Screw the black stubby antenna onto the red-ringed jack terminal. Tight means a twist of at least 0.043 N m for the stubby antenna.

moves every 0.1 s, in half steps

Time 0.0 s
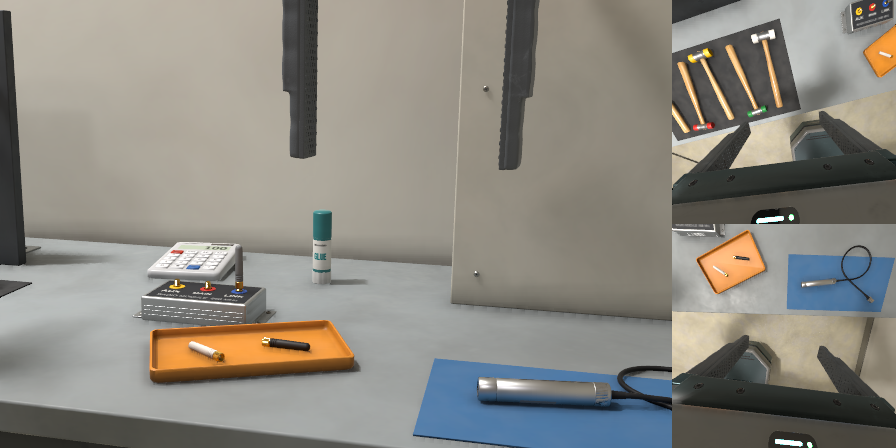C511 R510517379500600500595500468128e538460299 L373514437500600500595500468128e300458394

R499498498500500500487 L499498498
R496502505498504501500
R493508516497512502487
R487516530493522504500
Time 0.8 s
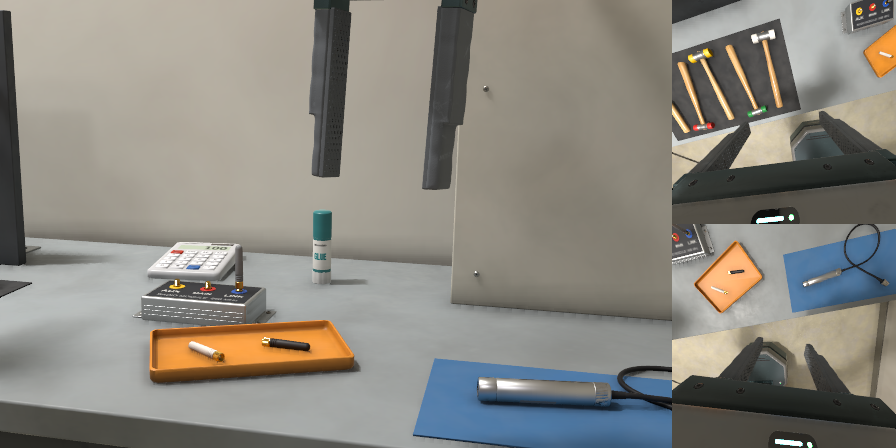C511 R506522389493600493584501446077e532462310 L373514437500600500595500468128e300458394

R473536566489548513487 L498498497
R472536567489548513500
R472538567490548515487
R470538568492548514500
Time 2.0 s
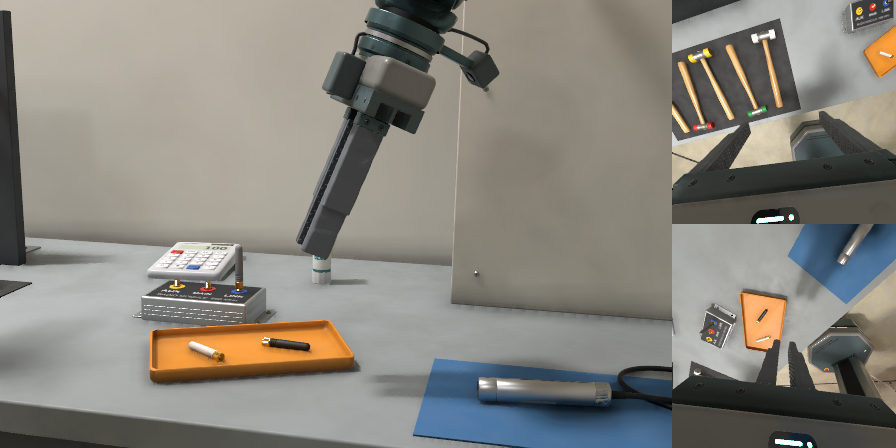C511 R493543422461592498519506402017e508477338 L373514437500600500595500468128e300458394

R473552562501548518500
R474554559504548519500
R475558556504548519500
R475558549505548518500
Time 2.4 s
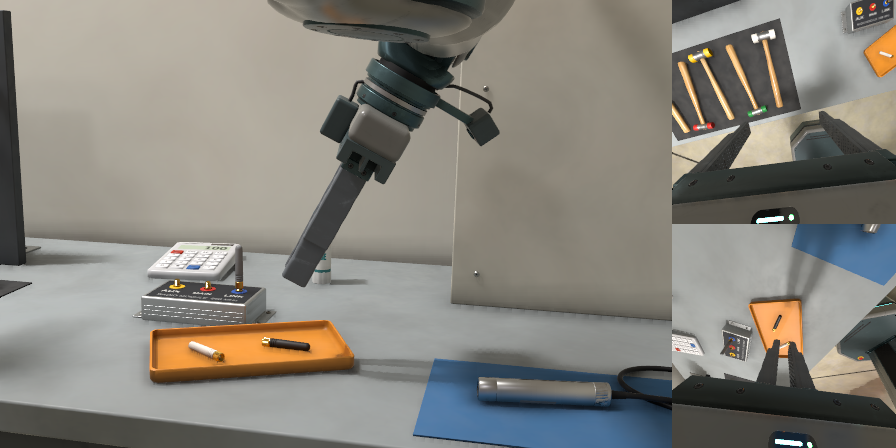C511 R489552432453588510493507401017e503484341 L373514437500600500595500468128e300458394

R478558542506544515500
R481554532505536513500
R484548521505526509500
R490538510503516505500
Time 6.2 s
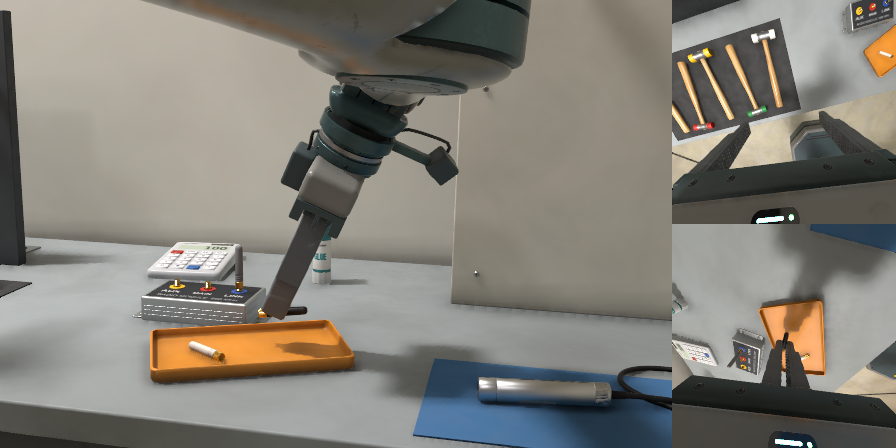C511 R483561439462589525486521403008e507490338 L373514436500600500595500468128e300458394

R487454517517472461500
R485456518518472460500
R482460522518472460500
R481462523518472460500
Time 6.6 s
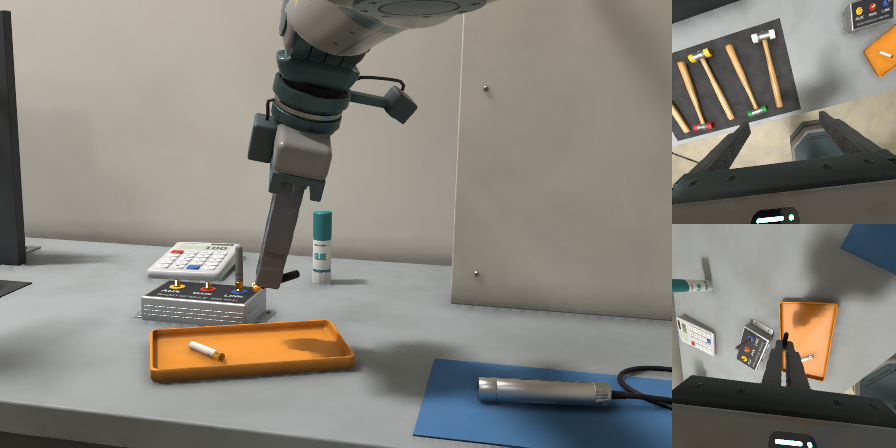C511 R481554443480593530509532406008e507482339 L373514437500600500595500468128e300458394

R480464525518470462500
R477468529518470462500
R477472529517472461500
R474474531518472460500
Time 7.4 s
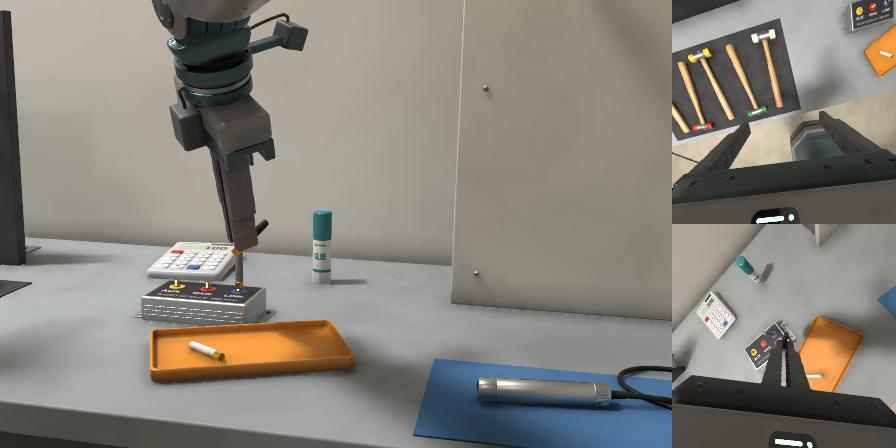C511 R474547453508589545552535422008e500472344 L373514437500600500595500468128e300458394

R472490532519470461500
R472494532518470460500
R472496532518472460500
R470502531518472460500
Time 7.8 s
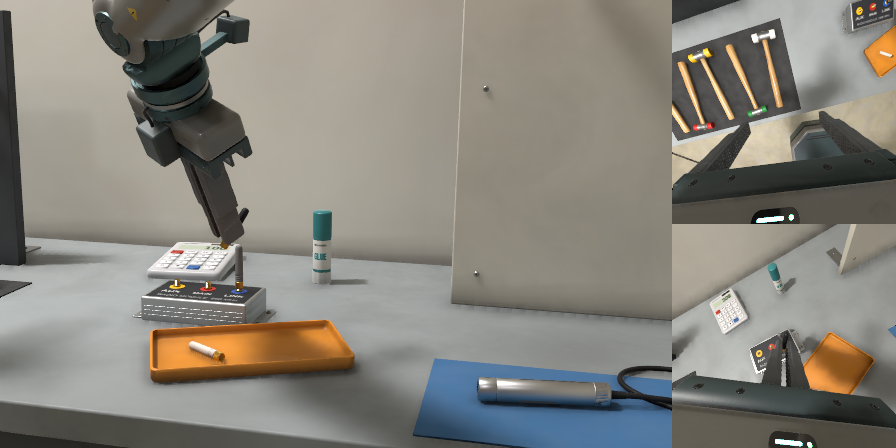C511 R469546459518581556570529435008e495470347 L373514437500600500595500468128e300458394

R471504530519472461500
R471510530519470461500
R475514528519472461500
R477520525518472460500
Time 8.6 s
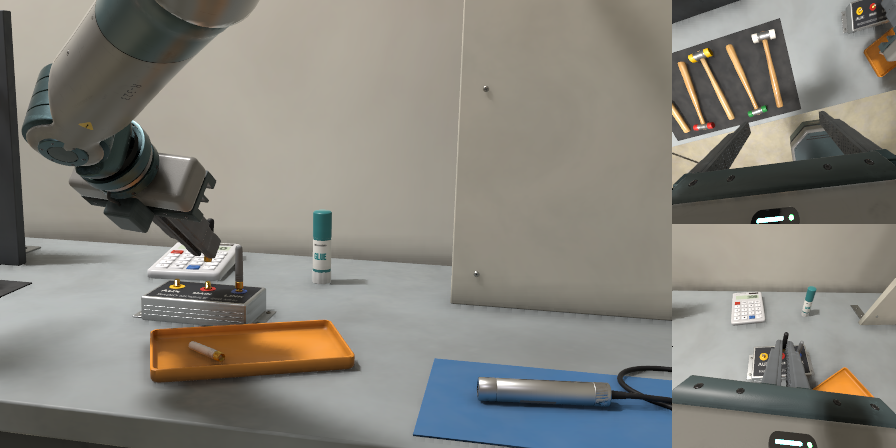C511 R462553467528558577593504464008e486475351 L372514437500600500595500468128e300458394

R493532504507488484500
R496524500505494493500
hold
hold
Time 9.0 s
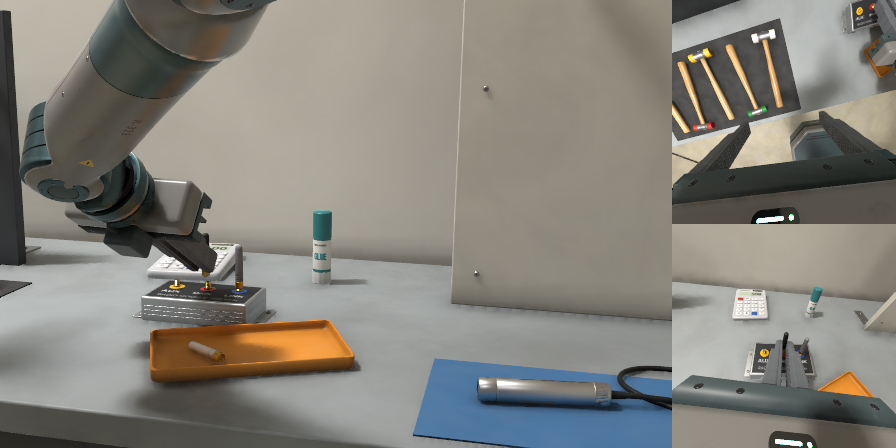C511 R461557468527555579595500467008e485479352 L373514437500600500595500468128e300458394

hold
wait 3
R502498499
R504498500
hold
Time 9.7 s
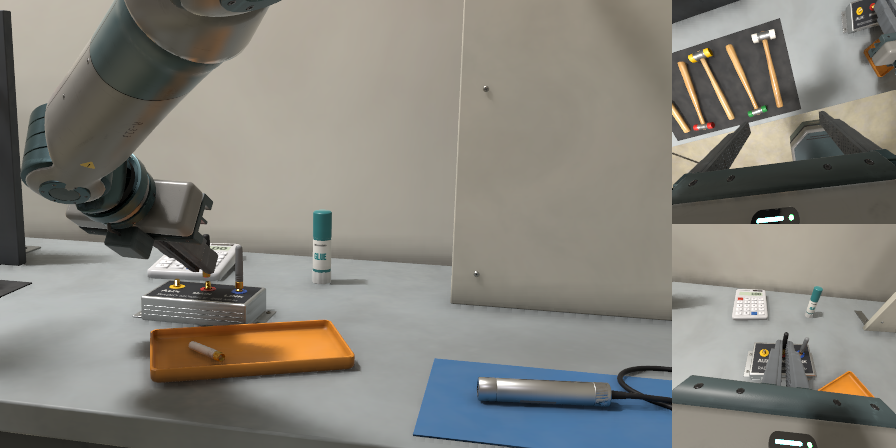C511 R461557468527555579595500467008e485480352 L373514437500600500595500468128e300458394

hold
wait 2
R501500497502500499500
R501502497
R501504497502498499500
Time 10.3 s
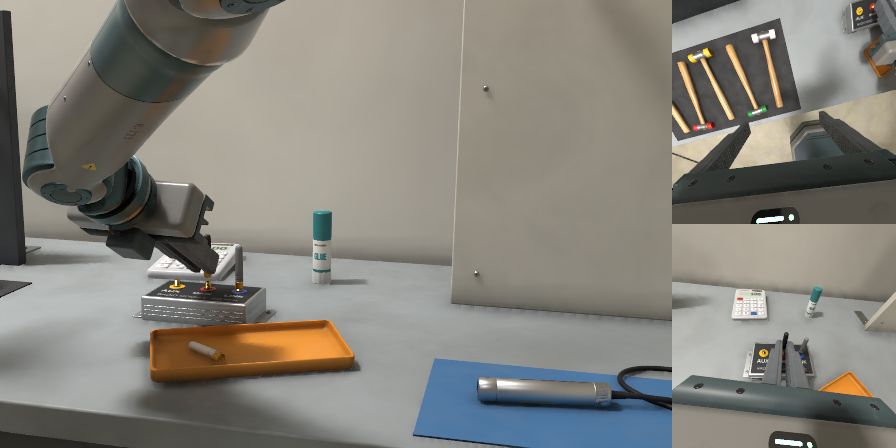C511 R462557468527554579595500467008e485480352 L373514437500600500595500468128e300458394

R501504497
R501504497
R501504497
R501506497
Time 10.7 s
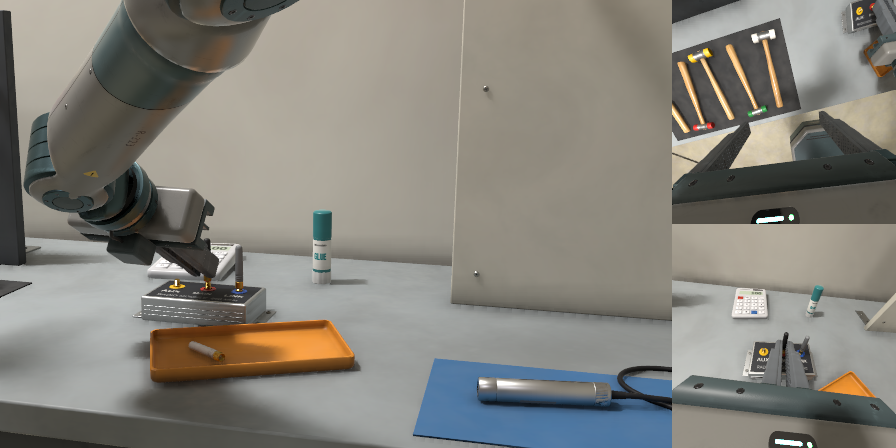C511 R462558468527554580595500468008e485481351 L373514437500600500595500468128e300458394

R501506497500504500500
R501504497500516500500
R499502498501532502500
R499500498501544502500
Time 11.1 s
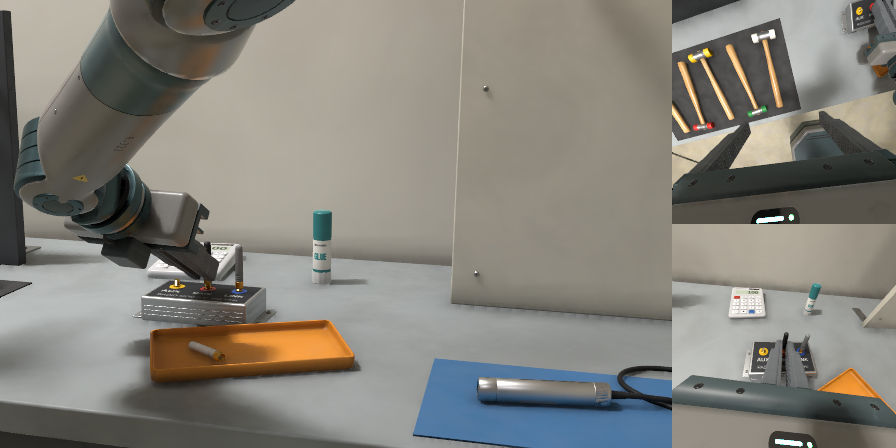C511 R462559468533554578592499462008e482482353 L373514437500600500595500468128e300458394

R499500498501550502500
R499500498501552502500
R499500498501550502500
R499500498501536502500
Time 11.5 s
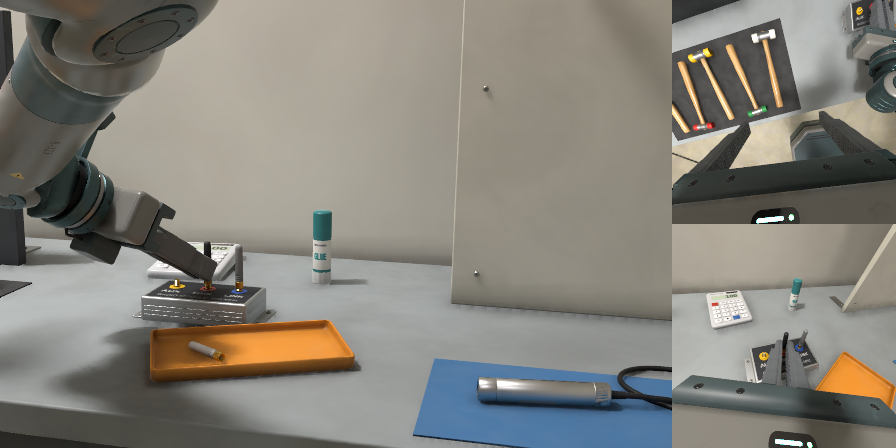C511 R461559468553554566578500437008e466487357 L372514437500600500595500468128e300458394

hold
hold
R501500497
R501500497500500500500
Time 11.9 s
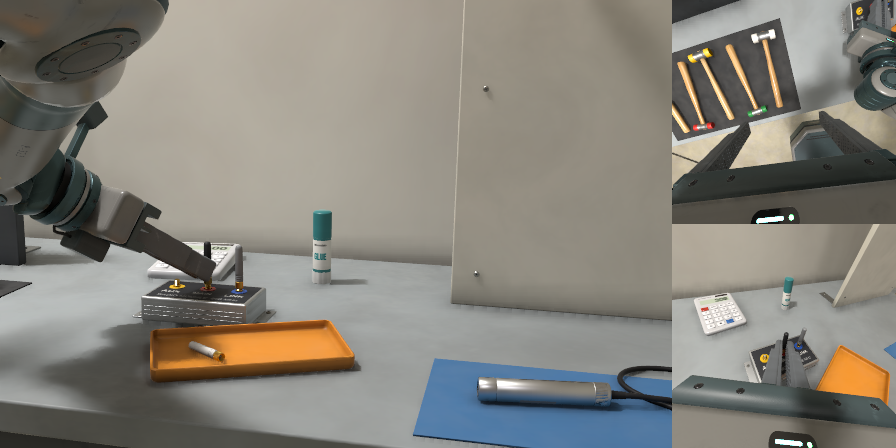C511 R461559468558554561572500431008e460489358 L373514437500600500595500468128e300458394

hold
hold
hold
R501498497500498500510
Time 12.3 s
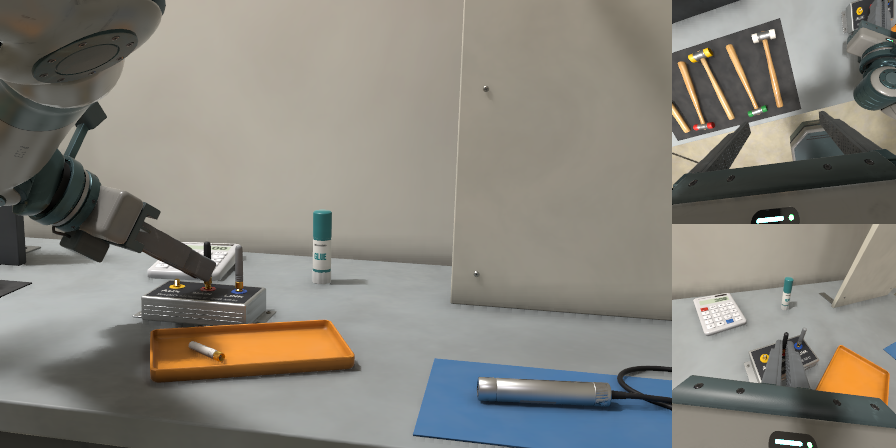C511 R461559468559553561572500431008e460489358 L372514437500600500595500468128e300458394

hold
hold
hold
R501496497499500503500
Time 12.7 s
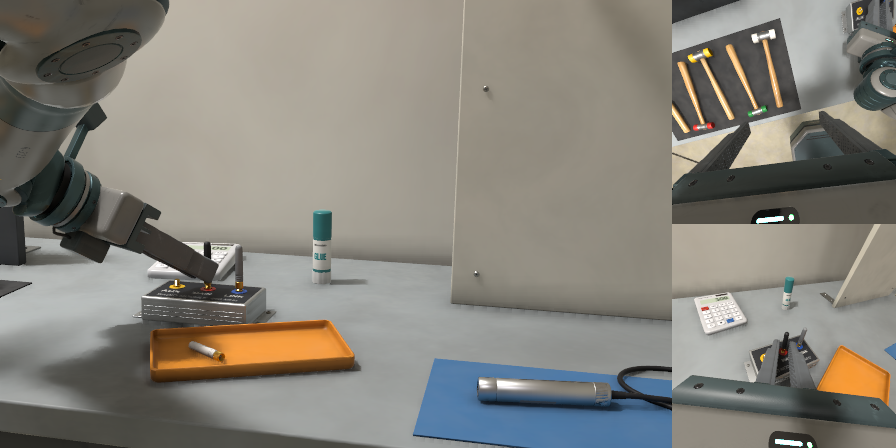C511 R461559468558553561573500431018e460489358 L372514437500600500595500468128e300458394

R501494497496496505500
R502492499492490509500
R503490498485484513500
R503488498480478518500
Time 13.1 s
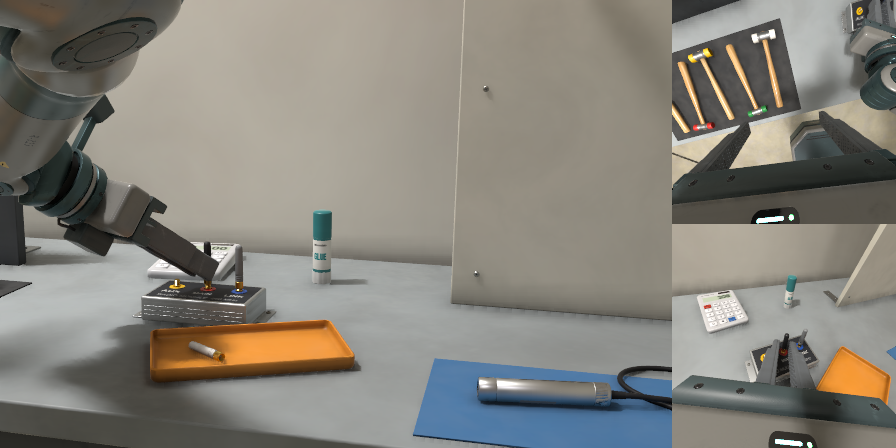C511 R461559468554558561575500434018e464487358 L372514437500600500595500468128e300458394

R502484499477474520500
R504482500474472524500
R502482499473470525500
R503480501473470525500
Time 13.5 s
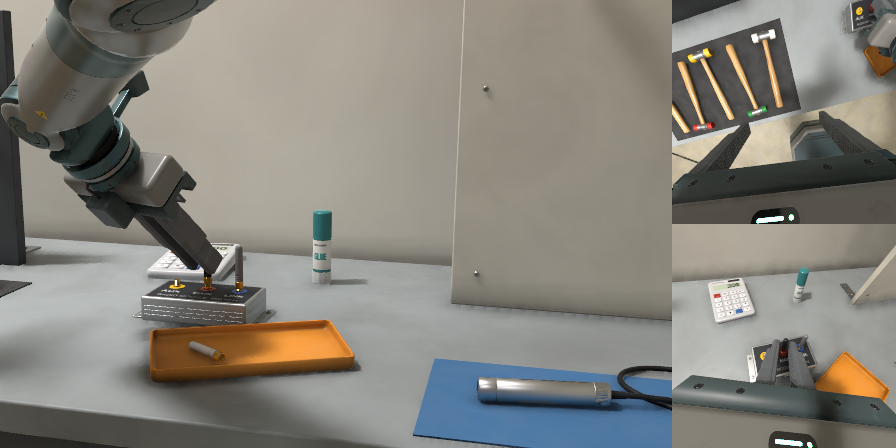C511 R462557469538572559584501445018e473482356 L373514437500600500595500468128e300458394

R502482499473468525500
R502482499473468525500
R502482499474470524500
R500484500476472523500
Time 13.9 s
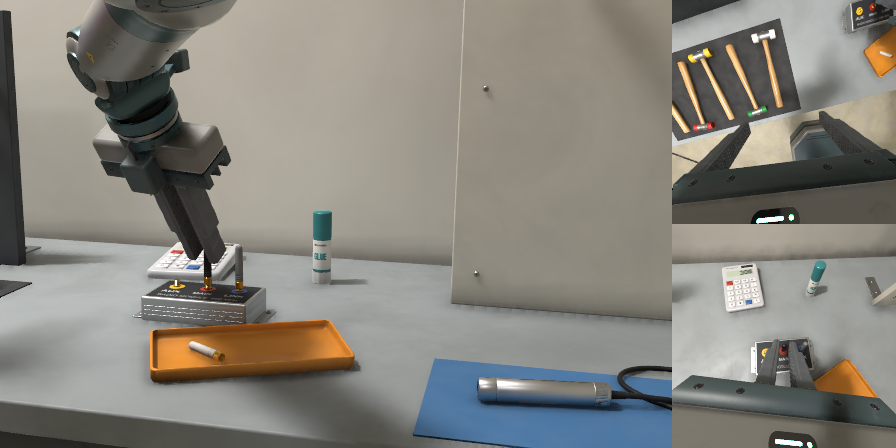C511 R462554469518584552591505460018e477480355 L373514437500600500595500468128e300458394

R502486499481478520500
R499490498485476513500
R498492497487456494500
R499494494491436475500
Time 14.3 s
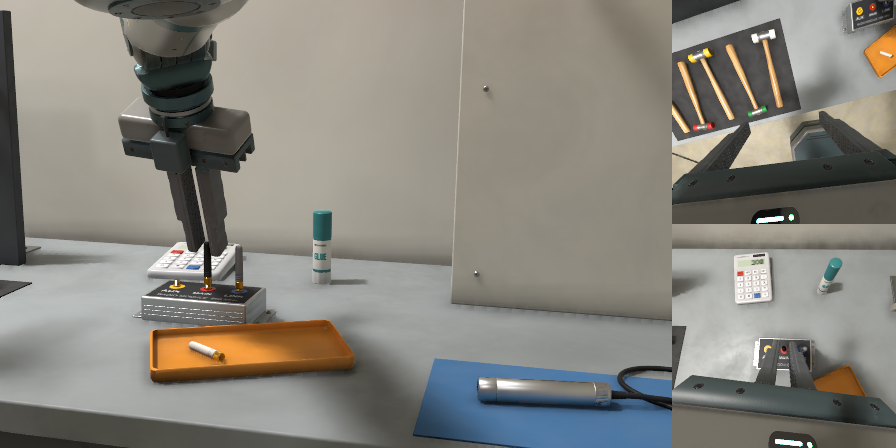C511 R462553470505589544596508473018e474481356 L373514437500600500595500468128e300458394

R500496496496442472500
R501496495499462482500
hold
hold
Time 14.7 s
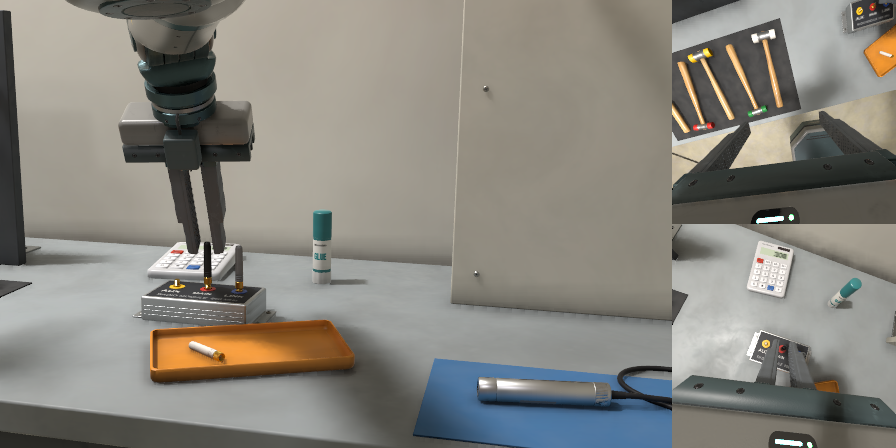C511 R462553469504590544600497498018e473481356 L373514437500600500595500468128e300458394

hold
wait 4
R500496493
hold
hold
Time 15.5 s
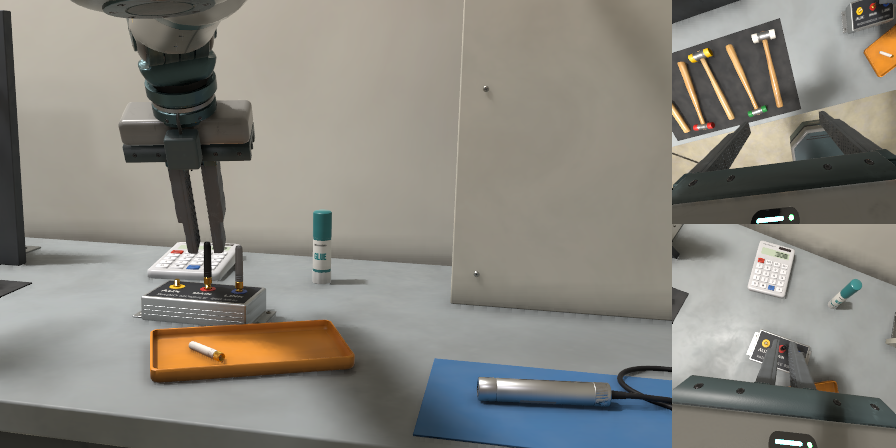C511 R462553469504590544600497499018e474481356 L373514437500600500595500468128e300458394

hold
R500498496
hold
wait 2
R500498496500500500496
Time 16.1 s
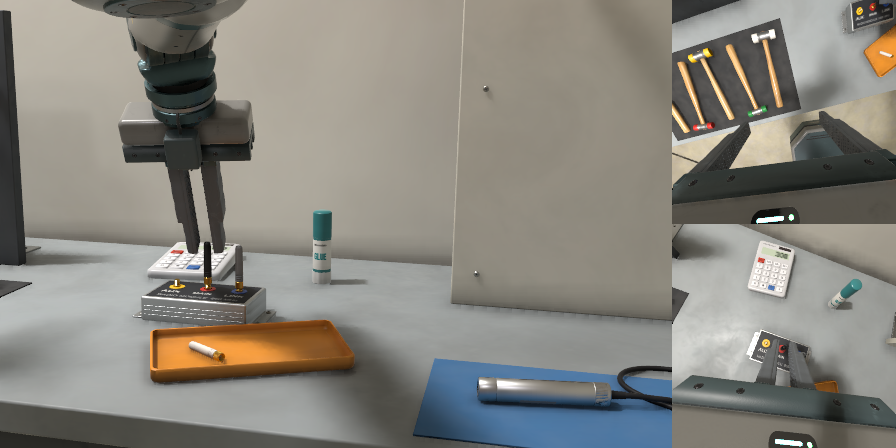C511 R462553469504590544600497499018e474481356 L373514437500600500595500468128e300458394

hold
R500498496500500500497
hold
R501498495500500500497
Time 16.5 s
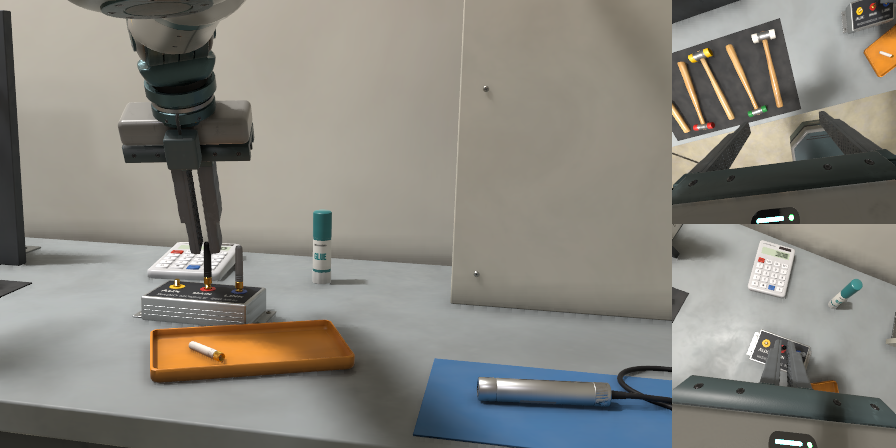C511 R462553469504590544600496499008e474481356 L373514437500600500595500468128e300458394

hold
R500498496500508504500
R500498496502542520500
R501498495504580539497
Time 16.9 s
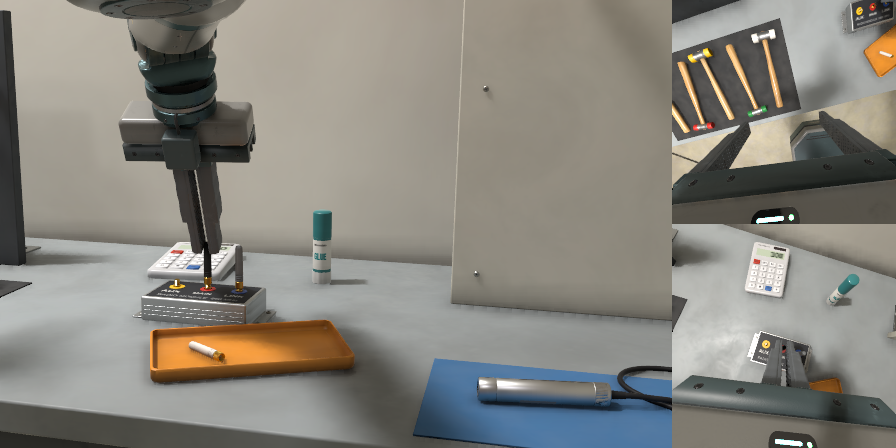C511 R462553469504590544599501488008e473481356 L373514437500600500595500468128e300458394

R501498495506610554506
R500498496506626563500
R499498494506632566500
R499498494506634566500
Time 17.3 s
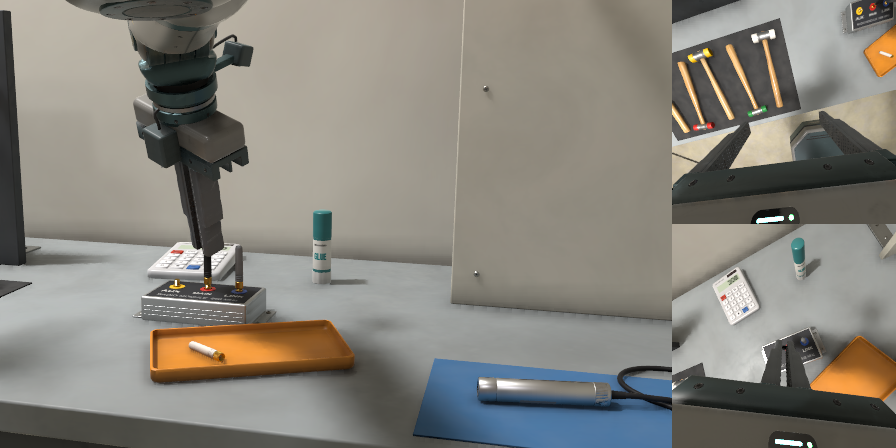C511 R462553469504590543565531430009e474481356 L373514437500600500595500468128e300458394

R499500494507634565506
R497500495507634565500
R497500495508634567500
R498500497508632567500
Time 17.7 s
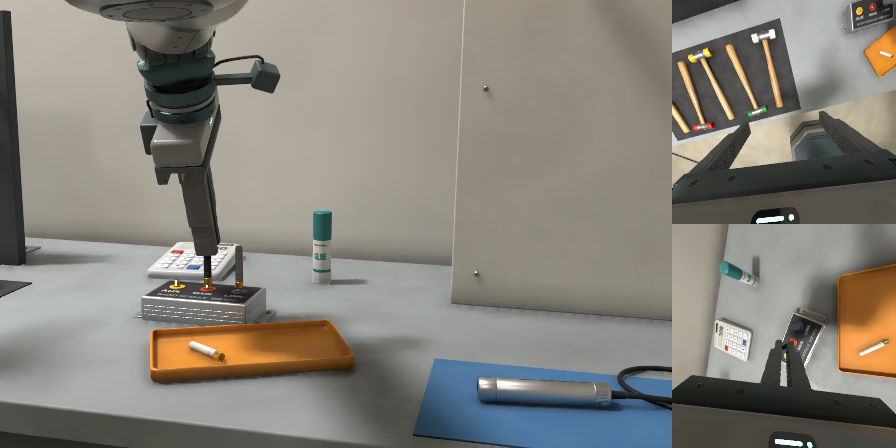C511 R462553469505590543490544411009e474482356 L373514437500600500595500468128e300458394

R496500498508632567500
R496500498506634566500
R497500499506634566500
R499500498507634565500
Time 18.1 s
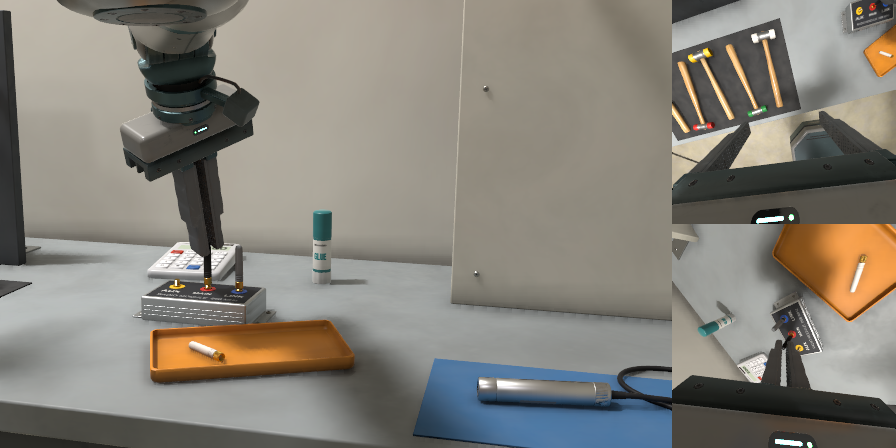C511 R462552469504590543421529446009e473482356 L373514436500600500595500468128e300458394

R499500498507634565500
R499500498507634565500
R501500497508634567500
R501500497507634565500
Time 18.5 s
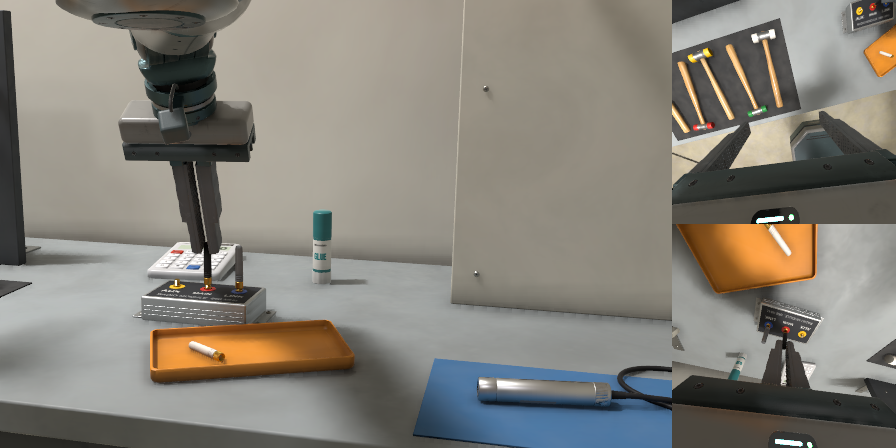C511 R462553469504590543401497516008e473483356 L373514437500600500595500468128e300458394

R501500497507634565500
R501500497507634565500
R501500497507634565500
R500500496507634565500
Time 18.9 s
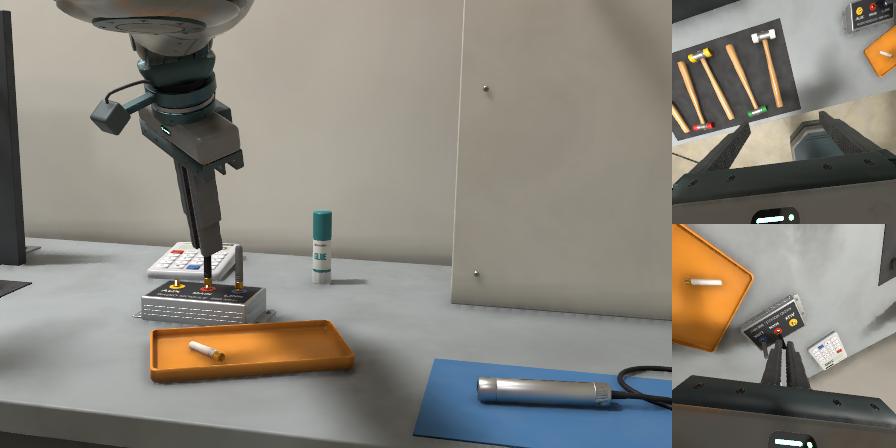C511 R462553469504590544443466575009e474484355 L373514436500600500595500468128e300458394

R500500496506634566500
R500500496506634566500
R498500497506634566500
R499500498507634565500
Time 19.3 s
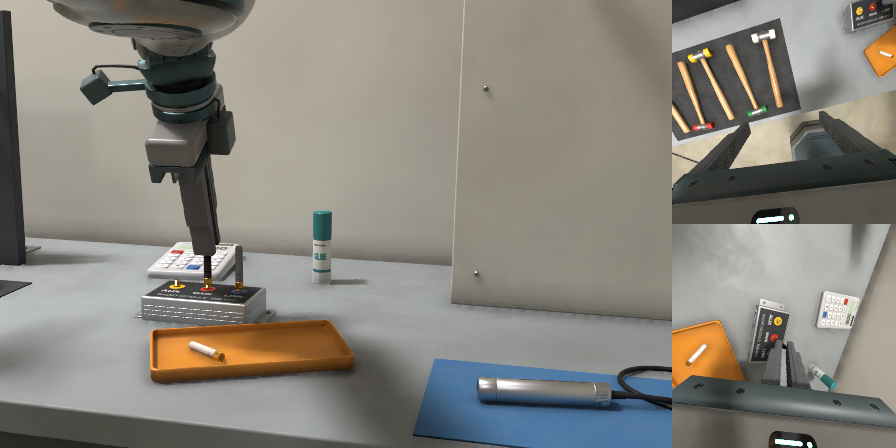C511 R462552469504590543521457588009e474484355 L373514437500600500595500468128e300458394

R499500498507634565500
R499500498508628562500
R499500498506594547500
hold
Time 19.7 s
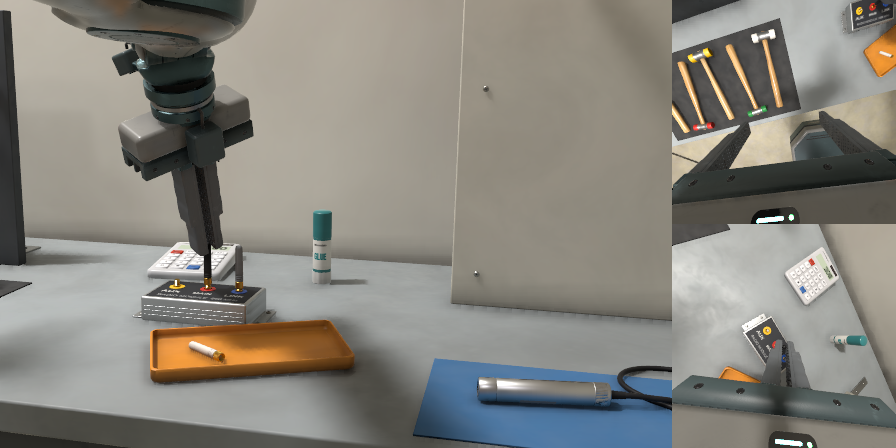C511 R462552469504590544579470554008e474485355 L373514436500600500595500468128e300458394

R501502497
R501502497500508504500
hold
hold
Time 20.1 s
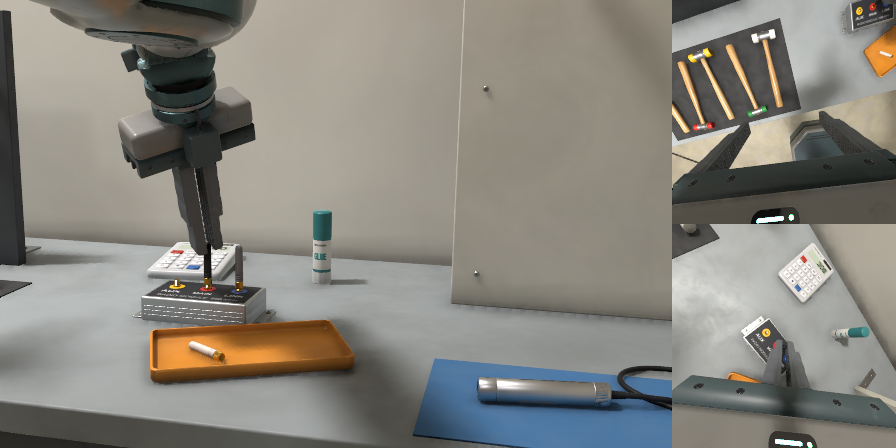C511 R462552469504590544583473548008e474485355 L372514436500600500595500468128e300458394

hold
R501502497500498500510
R501502497500498500509
hold
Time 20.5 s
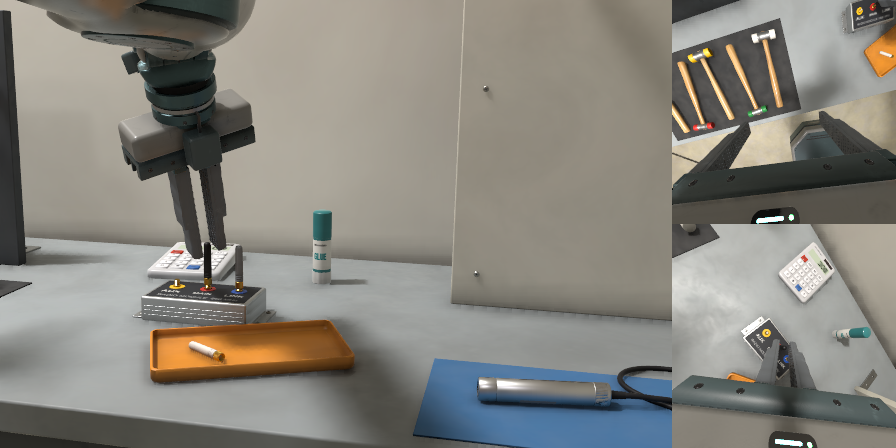C511 R462553469504590543583473549017e473486356 L372514437500600500595500468128e300458394

hold
R500494493501492497500
R501496495500458479500
R501498495498418460500
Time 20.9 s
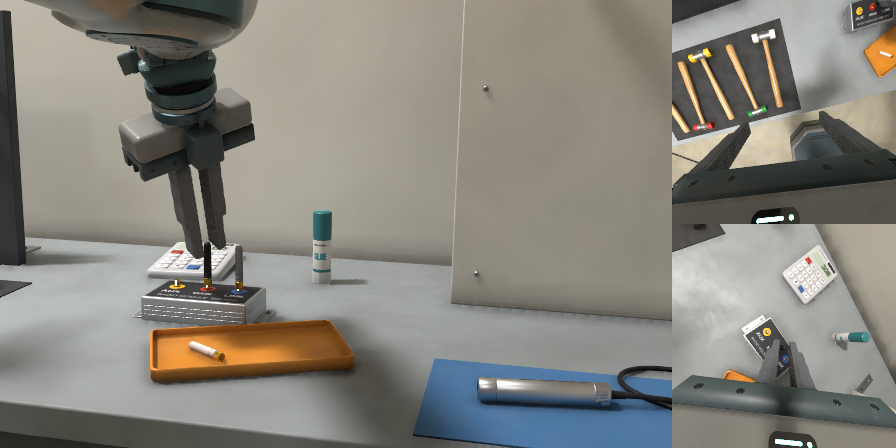C511 R462553469504590544576469557017e474485355 L373514437500600500595500468128e300458394

R501498495496386445500
R501498495495370436500
R501496495494366434500
R501496495494364434500
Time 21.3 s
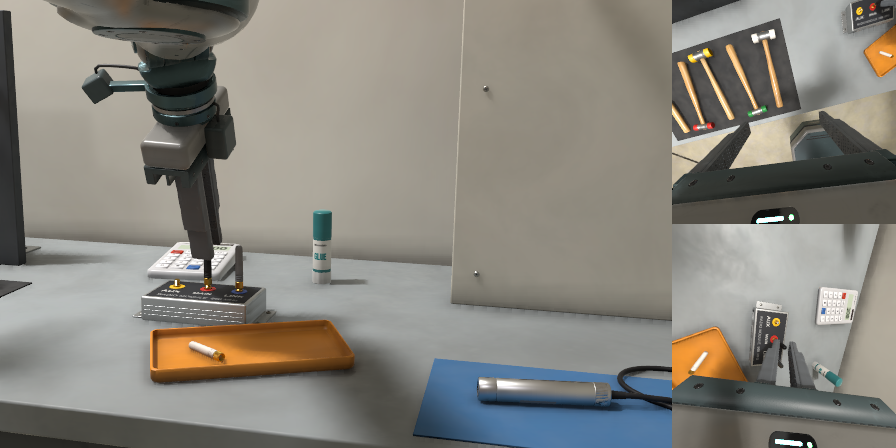C511 R462553469504590544510456589017e474485355 L373514437500600500595500468128e300458394

R500496496494362434500
R501498497494362434500
R501498497493362432500
R501496497495362431500
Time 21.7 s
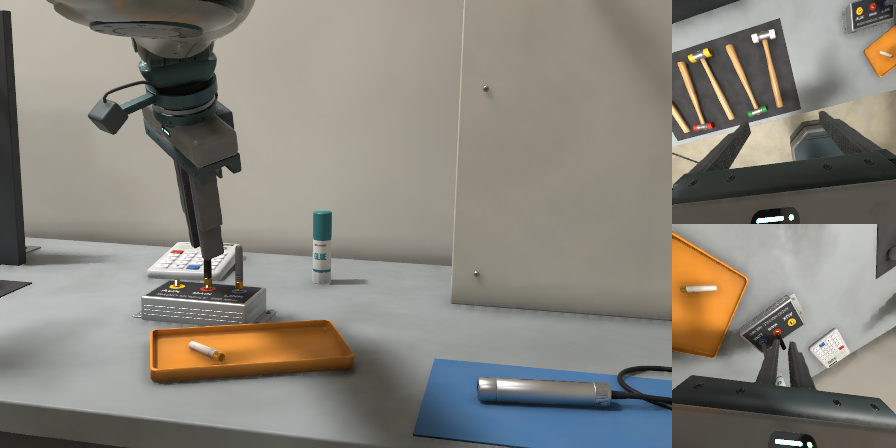C511 R462553469504590543433470568017e474484356 L373514437500600500595500468128e300458394

R500496496496362433500
R501496495494362434500
R501498495494362434500
R500496496494362434500
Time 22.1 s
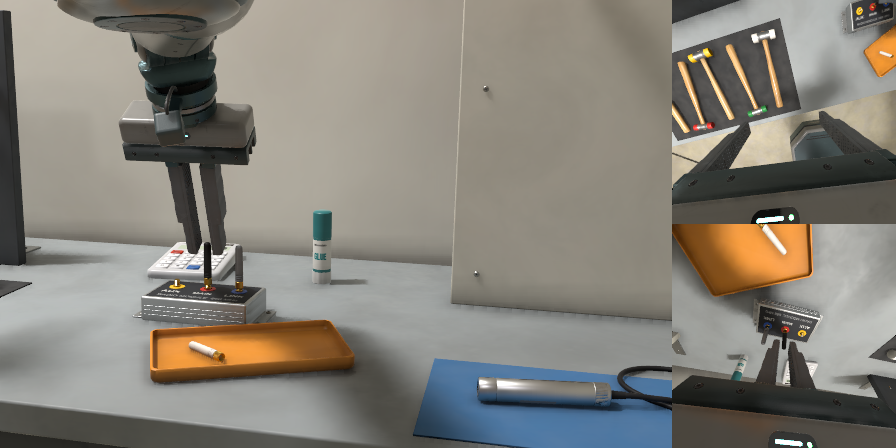C511 R462553469504590544400503501017e474483356 L373514437500600500595500468128e300458394

R500498496494362434500
R500498496494362434500
R501498495494362434500
R500498493494362434500
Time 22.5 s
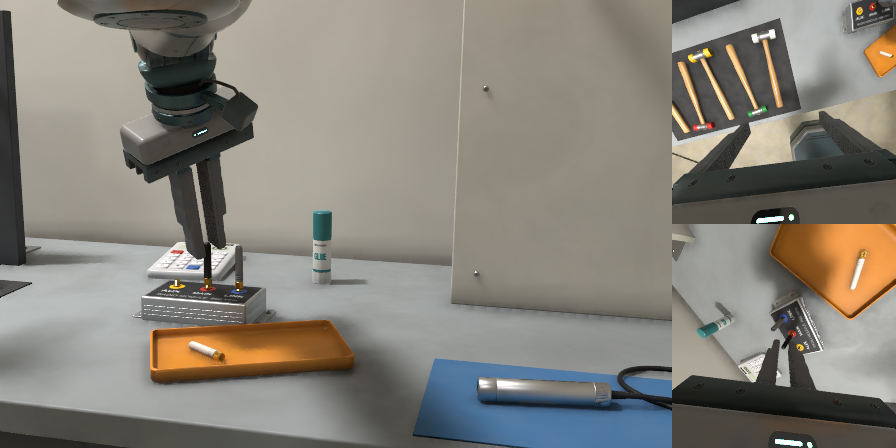C511 R462553469503590543433534434017e474483356 L372514437500600500595500468128e300458394

R501498495496362433500
R501498495496362433500
R501498495495364431500
R501496495495370436500
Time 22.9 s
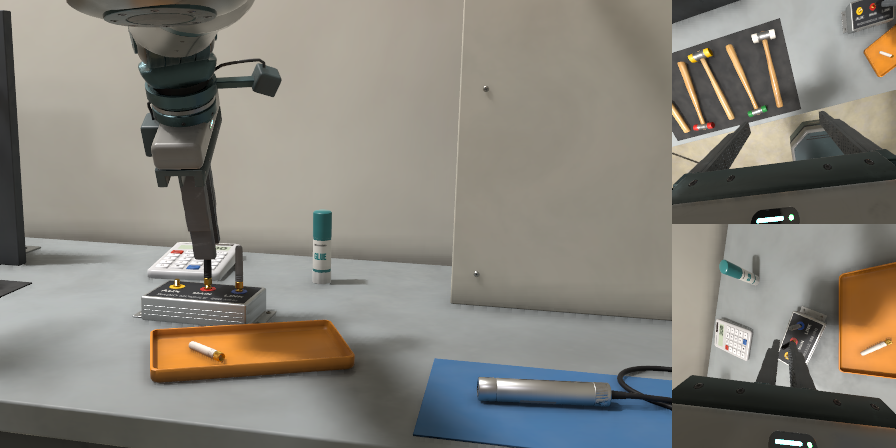C511 R462553469504590544510544411017e474482355 L373514437500600500595500468128e300458394

R501496495495404452500
hold
hold
R500498496499492498496
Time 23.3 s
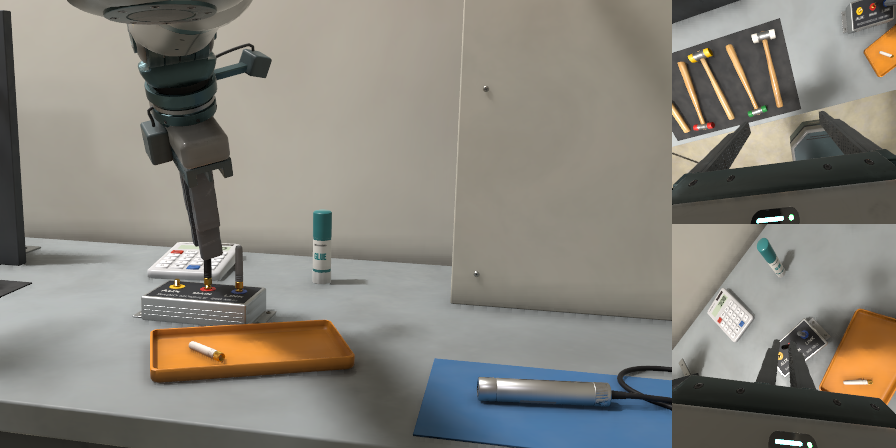C511 R462553469504590544545538419017e474482355 L373514437500600500595500468128e300458394

R500498496500498500500
R500498496500500500497
R500498496500500500497
R500498496500500500497
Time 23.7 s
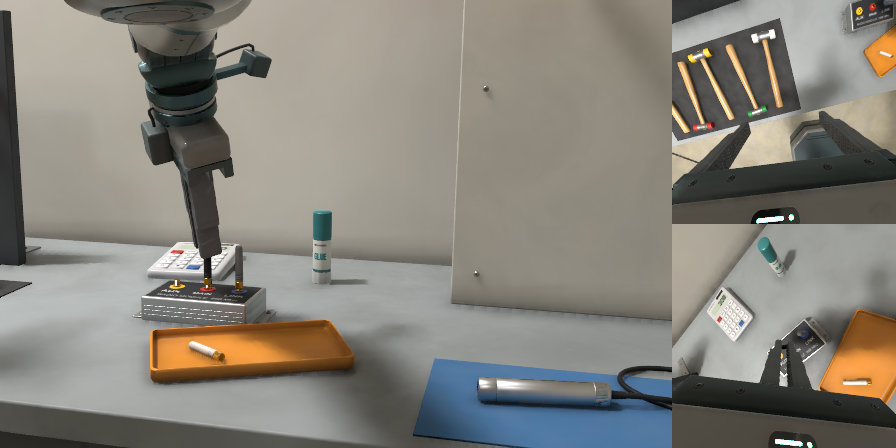C511 R462553469504590544545537419010e474482356 L373514437500600500595500468128e300458394

hold
R500498496502508503500
R500498496503542521500
R500498496505582541500
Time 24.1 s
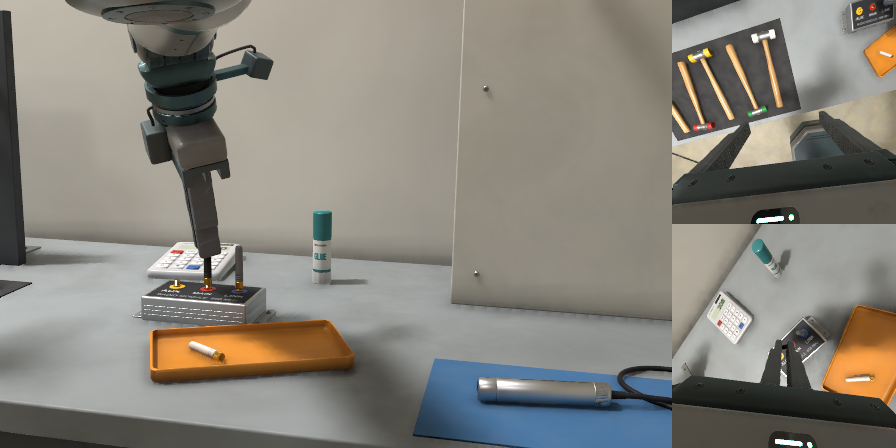C511 R462553469504590544534540415010e474482356 L373514437500600500595500468128e300458394

R500498496505614557500
R498498497506630563500
R498498497506634566500
R498498497508636567500
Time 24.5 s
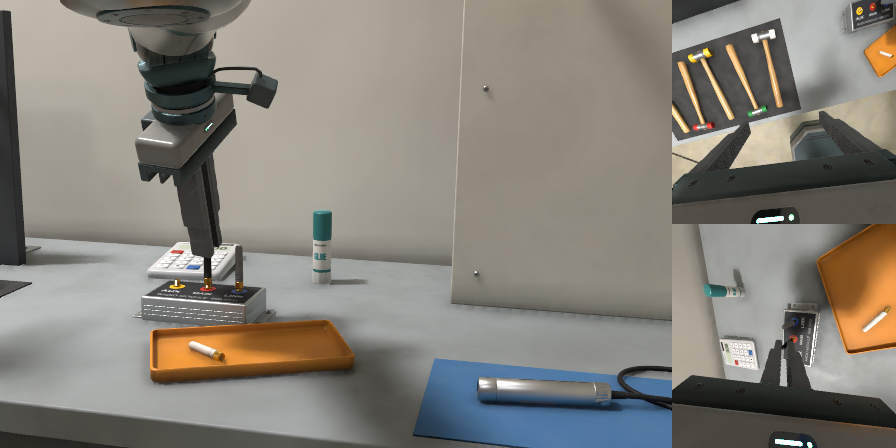C511 R462553469504590543460541418010e474482356 L373514437500600500595500468128e300458394

R499498498508638567500
R501498497507638568500
R501498497507638568500
R501498497507638568497
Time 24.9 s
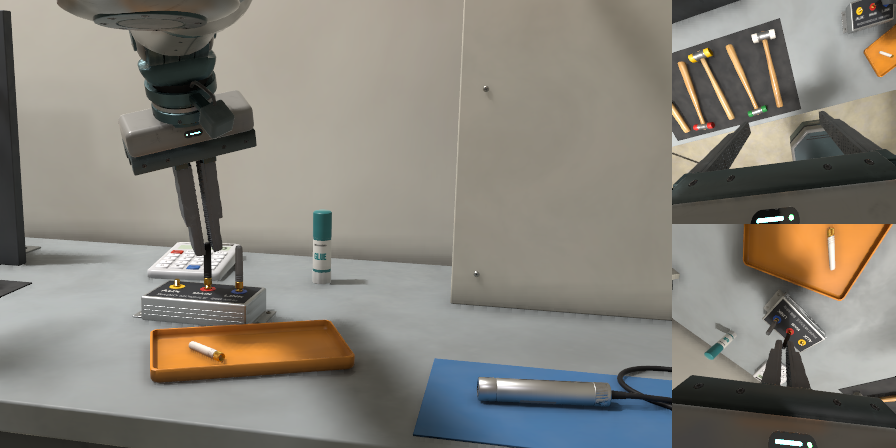C511 R462553469504590543405517473008e474483356 L372514437500600500595500468128e300458394

R501500497507638568500
R502500496507638568500
R500500496507638568500
R500500496506638566500
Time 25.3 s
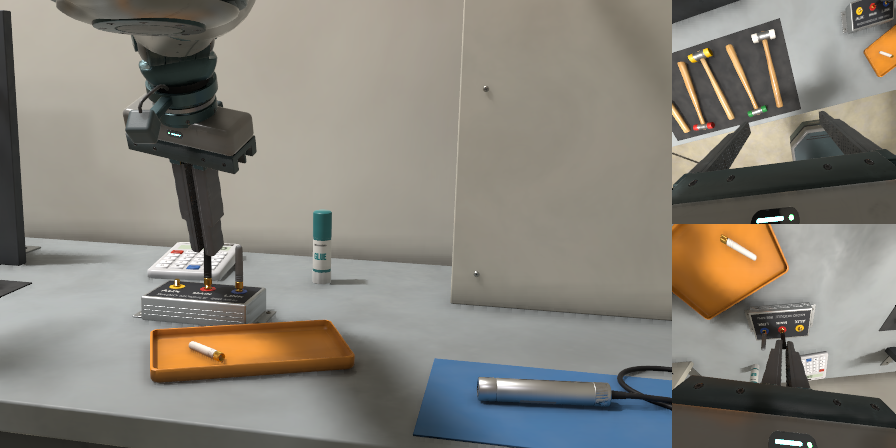C511 R462553469504590544413481546008e474484355 L373514437500600500595500468128e300458394

R500500496506638566500
R500500496507636568500
R500500496507638568500
R498500497507638568500
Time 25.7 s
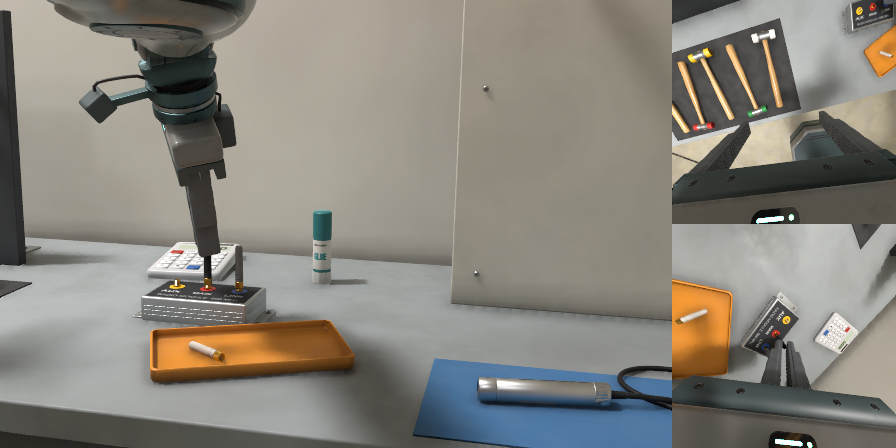C511 R462553469504590543478458588009e474484355 L373514437500600500595500468128e300458394

R498500497507638568500
R498500497508638567500
R498500497508638567500e492504502
R499500498507630565500
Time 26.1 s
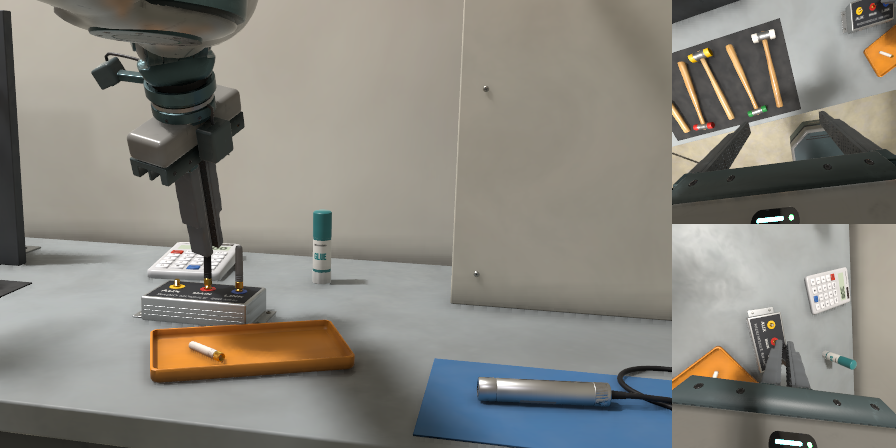C511 R462553469504590544557462573008e474485355 L373514437500600500595500468128e300458394

R499500498505596548500
hold
hold
R499502498
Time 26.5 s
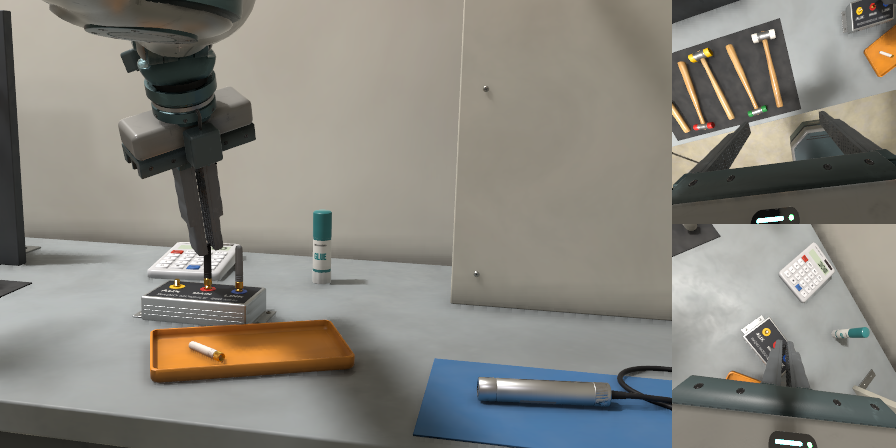C511 R462552469504590543583473549008e474485355 L372514436500600500595500468128e300458394

hold
hold
R499502498500500500509
hold
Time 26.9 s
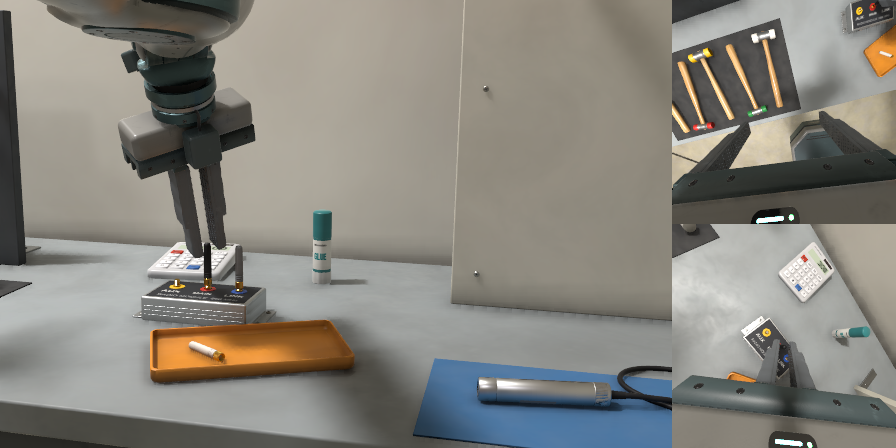C511 R462553469504590543583473549017e473485356 L373514437500600500595500468128e300458394

hold
hold
R501494495502492496500
R501496495500458479500
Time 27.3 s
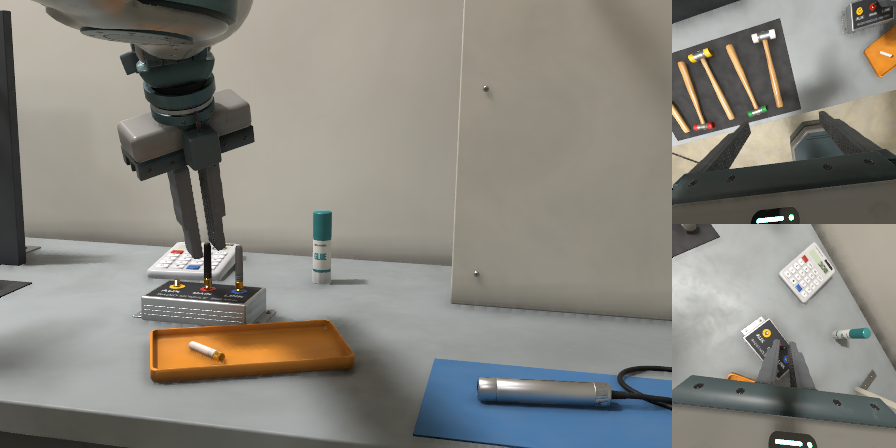C511 R461553469504590544582472550017e473485356 L372514437500600500595500468128e300458394

R501498495498418460500
R501498495496386445500
R501496495494370437500
R503496494494364434500
